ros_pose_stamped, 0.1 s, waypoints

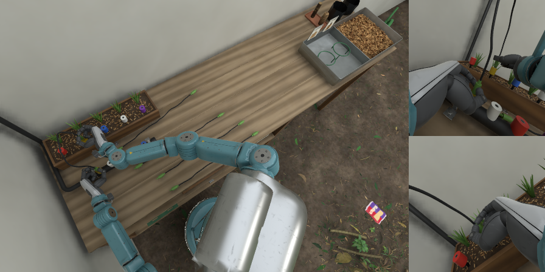R 789 -28 150, 87 47 -17, 47 -88 0, 0, tips 18 36 105, 19 51 108, 7 44 68. L 672 37 64, 34 -88 -32, -94 -28 -21, 1, tips 22 -36 105, 18 -58 107, 6 -45 62. Base. Camera 213 50 1047, 11 -35 -93, -88 -46 7
right_pose: {position: {x: 0.7895, y: -0.0278, z: 0.1499}, orientation: {x: -0.741, y: -0.185, z: -0.626, w: 0.158}}
right_gripper: {position: 0.0000}
right_thumb: {thumb_x: 0.0179, thumb_y: 0.0361, thumb_z: 0.1053}
right_index: {index_x: 0.0193, index_y: 0.0511, index_z: 0.1078}
right_middle: {middle_x: 0.0065, middle_y: 0.0439, middle_z: 0.0676}
left_pose: {position: {x: 0.6722, y: 0.0365, z: 0.0644}, orientation: {x: 0.615, y: -0.532, z: 0.513, w: 0.276}}
left_gripper: {position: 0.0009}
left_thumb: {thumb_x: 0.0217, thumb_y: -0.0358, thumb_z: 0.1046}
left_index: {index_x: 0.0184, index_y: -0.0581, index_z: 0.1070}
left_middle: {middle_x: 0.0063, middle_y: -0.0453, middle_z: 0.0622}
base: {forward: 0.0000, left: 0.0000, turn_left: 0.000}

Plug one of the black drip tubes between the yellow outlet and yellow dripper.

right_pose: {position: {x: 0.7910, y: -0.0311, z: 0.1318}, orientation: {x: -0.744, y: -0.184, z: -0.623, w: 0.156}}
right_thumb: {thumb_x: 0.0218, thumb_y: 0.0600, thumb_z: 0.0899}
right_index: {index_x: 0.0253, index_y: 0.0284, index_z: 0.0884}
right_middle: {middle_x: 0.0065, middle_y: 0.0439, middle_z: 0.0646}
left_pose: {position: {x: 0.6728, y: 0.0373, z: 0.0641}, orientation: {x: 0.614, y: -0.532, z: 0.513, w: 0.276}}
left_gripper: {position: 0.0002}
left_thumb: {thumb_x: 0.0217, thumb_y: -0.0567, thumb_z: 0.0915}
left_index: {index_x: 0.0235, index_y: -0.0370, index_z: 0.0928}
left_middle: {middle_x: 0.0063, middle_y: -0.0453, middle_z: 0.0619}
base: {forward: -0.0002, left: 0.0002, turn_left: 0.000}
